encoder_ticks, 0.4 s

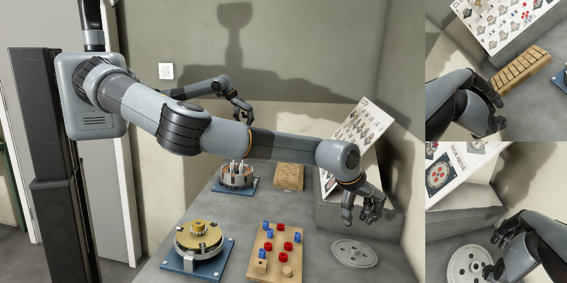R joints 48 63 -58 68 74 -38 13, 702 -431 108, 0 1 -100, 100 7 0, 38, tips 17 20 124, 26 74 125, 6 74 125, -13 40 67. L joints 29 53 -23 104 59 -68 4, 626 254 204, 0 1 -100, -86 51 0, 13, tips 17 -32 124, 25 -62 124, 6 -61 124, -13 -40 66. Torso joints 715. Base. Camera 194 -963 524, 22 93 -30, 97 -23 -1
2589,2764,1391,2825,2885,1612,2199,38,17,20,124,26,74,125,6,74,125,-13,40,67,2376,2657,1791,3232,2723,1270,2091,13,17,-32,124,25,-62,124,6,-61,124,-13,-40,66,715,0,0,2048

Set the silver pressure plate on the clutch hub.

2575,2698,1379,2738,2869,1661,2170,38,17,19,124,26,74,124,6,74,125,-13,40,67,2377,2656,1791,3231,2724,1269,2090,13,17,-32,124,25,-62,124,6,-61,124,-13,-40,66,715,0,0,2048
